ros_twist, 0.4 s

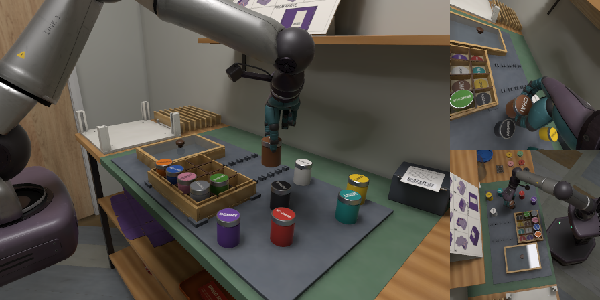R 575 -139 168, 1 0 -100, 71 71 0, 41, tips 15 18 124, 24 74 125, 6 73 125, -10 42 56, -22 41 52. Base. Camera 93 -549 394, 59 72 -37, 77 -64 -1

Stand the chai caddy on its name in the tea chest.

twist: {linear: {x: -0.167, y: 0.194, z: -0.009}, angular: {x: -0.01, y: -0.01, z: -0.01}}
gripper: {position: 0.026}
thumb: {thumb_x: 0.000, thumb_y: 0.000, thumb_z: 0.000}
index: {index_x: 0.000, index_y: 0.000, index_z: 0.000}
middle: {middle_x: 0.000, middle_y: 0.000, middle_z: 0.000}
ring: {ring_x: 0.000, ring_y: 0.000, ring_z: 0.000}
little: {little_x: 0.000, little_y: 0.000, little_z: 0.000}
cmd_vel: {linear: {x: 0.000, y: 0.000}, angular: {z: 0.000}}
